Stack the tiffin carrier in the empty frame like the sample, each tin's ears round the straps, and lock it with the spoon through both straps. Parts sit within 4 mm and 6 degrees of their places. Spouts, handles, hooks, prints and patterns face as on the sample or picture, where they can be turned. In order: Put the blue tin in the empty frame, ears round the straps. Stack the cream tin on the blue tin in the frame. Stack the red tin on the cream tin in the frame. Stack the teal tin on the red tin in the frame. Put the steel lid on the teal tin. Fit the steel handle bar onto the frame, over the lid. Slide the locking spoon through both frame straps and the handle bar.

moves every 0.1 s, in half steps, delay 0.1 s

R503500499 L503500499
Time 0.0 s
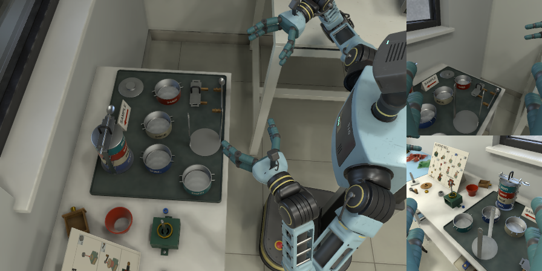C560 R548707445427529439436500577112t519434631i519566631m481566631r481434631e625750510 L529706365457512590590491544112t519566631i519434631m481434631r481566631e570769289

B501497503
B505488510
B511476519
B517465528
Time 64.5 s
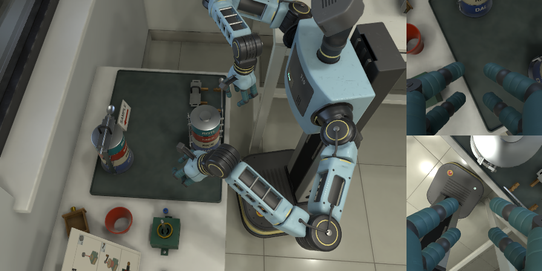C560 R532748429497600498433500575030t519477631i519523631m481523631r481477631e515709503 L488755368449581528549500587018t518517631i519483631m481483631r481517631e576738315

B474498501
B489499501
hold
hold
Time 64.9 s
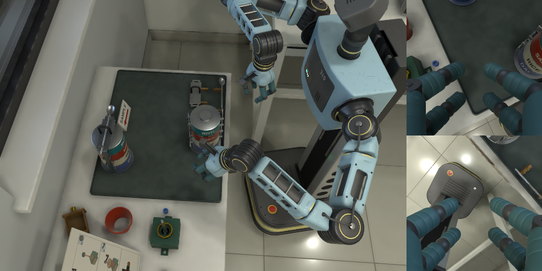C560 R544748432497600498433500574030t519477631i519523631m481523631r481477631e527709506 L500755370449581528549501587018t518517631i519483631m481483631r481517631e588738318

hold
hold
hold
hold
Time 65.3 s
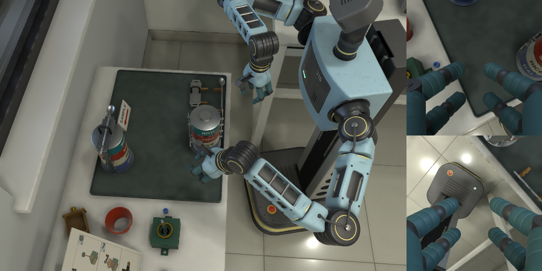C560 R542748432498600498433500574030t519477631i519523631m481523631r481477631e527709506 L498756370450582528549500587018t518517631i519483631m481483631r481517631e588738318

hold
hold
hold
hold
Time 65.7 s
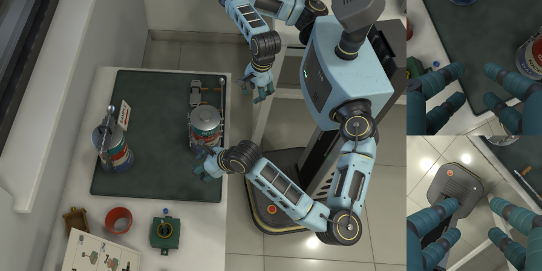C560 R542748432498600498433500574030t519477631i519523631m481523631r481477631e527709506 L498756370450582528549500587018t518517631i519483631m481483631r481517631e587738318

hold
Rt500498501i500502501m500502501r500498501
Rt500488503i500512503m500512503r500488503
Rt500474503i500527503m500527503r500472503
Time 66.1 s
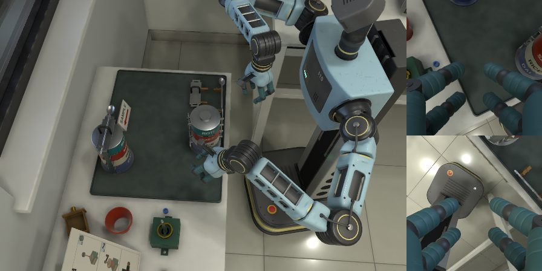C560 R542748432498600498433500574032t519476632i519524631m481524631r481476632e527709506 L498756370450582528549500587018t518517631i519483631m481483631r481517631e588738318

Rt500464500i500537500m500537500r500463500
Rt500471497i500533497m500533497r500467497
Rt500481496
hold
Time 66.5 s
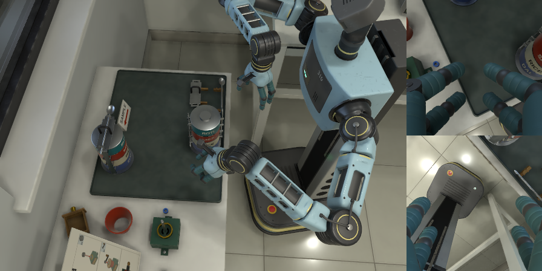C560 R542748432498600498433500574097t518442633i519556634m481556634r481444634e527709506 L498756370450582528549500587018t518517631i519483631m481483631r481517631e588738318

Rt500496499i500504499m500504499
hold
R496504507499502502500t500513500i500488500m500488500r500512500 L504498493500498500500
R488512516496506503500i500488500 L509498478500494500500
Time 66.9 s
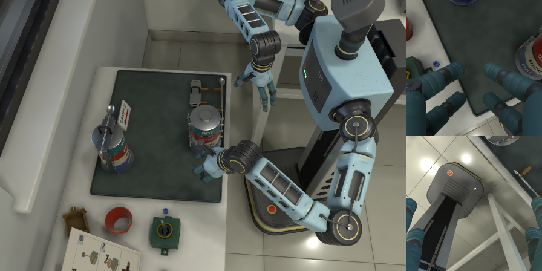C560 R542748432498600498433500575111t518436631i519564631m481564631r481436631e527709506 L498756370450582528549500587018t518517631i519483631m481483631r481517631e588738318

R472524531495514506500t500512500i500489500m500488500r500511500 L516498450500486500500
R454540549493522510500t500511499i500490499m500489499r500510499 L524498418500476500500
R437552565490528515500t500512495i500489500m500489499r500511500 L532498393500470500500
R425562575489532517500t500512490i500489496m500489494r500511495 L536498377498466499500
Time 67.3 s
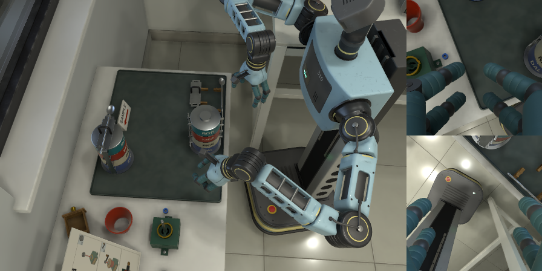C560 R535754438493600495441500581079t519454630i519549631m481549631r481451631e528712515 L501756358447581523540500592018t518517631i519483631m481483631r481517631e596735315

R418566580489536519500t500518483i500488489m500487487r500512489 L534498385498468499500
R417570582490538520500t500514485i500485484m500483483r500516483 L528496407498474499500
R415572583491538522500t500511488i500485484m500486485r500514484 L519498438498482499500
R415572583491538522500t500508494i500488488m500490489r500511488 L510498465
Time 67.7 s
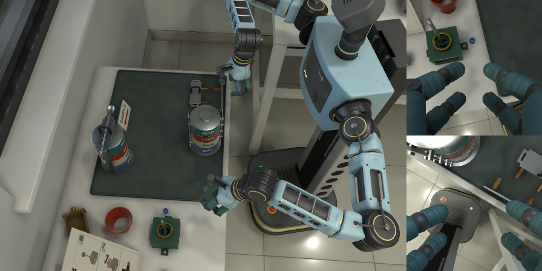C560 R522765450481598491458500591044t519472612i519533618m481531616r481468617e533719531 L506756342444582515525500597018t518517631i519483631m481483631r481517631e608729313

R415570583493538523500t500509497i500491491m500492493r500509492
R415570583495538524500t500504499i500492495m500492496r500508496
R415570583495538524500t500505499i500492497m500492498r500509497
R415572583497538525500i500500499m500500499r500501499
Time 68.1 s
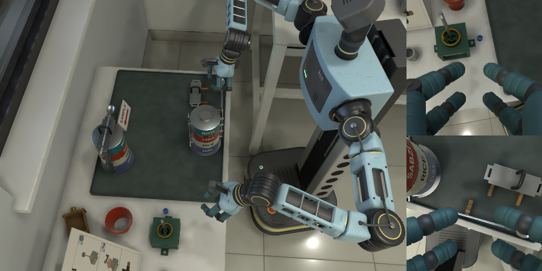C560 R507776463468594493478500598027t519479610i519522610m481522610r481478610e540725542 L506756340444582513524500597018t518517631i519483631m481483631r481517631e609728313

R418572580497536523500t500506497i500497497m500497497r500503497
R423570576500534522500t500501499i500497498m500497498r500503498
R433564563499530520500t500502498i500492497m500492497r500507497
R453556546499522515500t500500501i500499500m500500501r500501500e507516504
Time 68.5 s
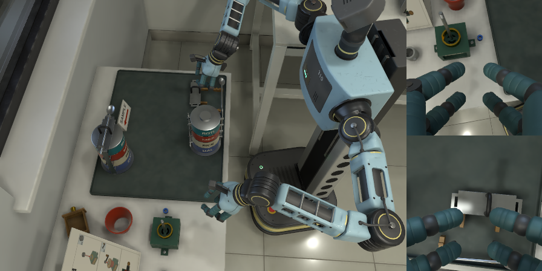C560 R496786474458591498495500600020t519483608i519520608m481519608r481481608e544729546 L506756340444582513524500597018t518517631i519483631m481483631r481517631e609728313

R471542528t500503499i500497499m500497499r500503499
R487524514t500499502i500501502m500501502r500499502
R497510505501502503500
R501502503
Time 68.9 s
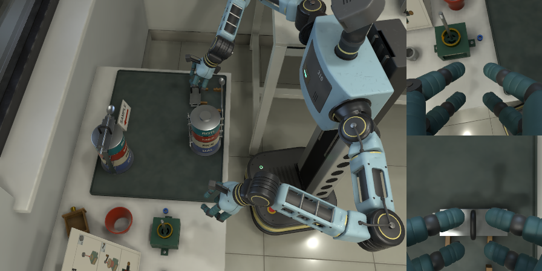C560 R491793479453588501503500600018t519483609i519518608m481517608r481483608e546731548 L506756340444582513524500597018t518517631i519483631m481483631r481517631e609728313

hold
hold
R503516499
R503534499
R503558499500502500500
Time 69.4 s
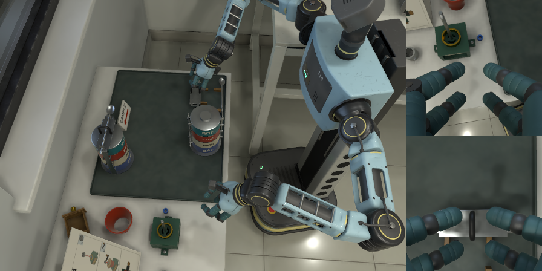C560 R491794478453588502503500600019t519483609i519518609m481518609r481482609e545732547 L506756340444582513524500597018t518517631i519483631m481483631r481517631e609728313

R502574501
R502570501
R502556501
R502534501
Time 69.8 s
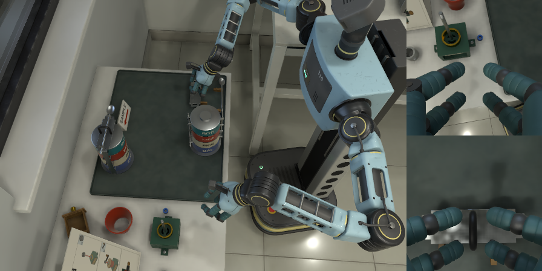C560 R491805478453588502504499600019t519482609i519518609m481518609r481482609e544736545 L506756340444582513524500597018t518517631i519483631m481483631r481517631e609728313

hold
hold
Rt500505500i500495500m500495500r500505500
hold
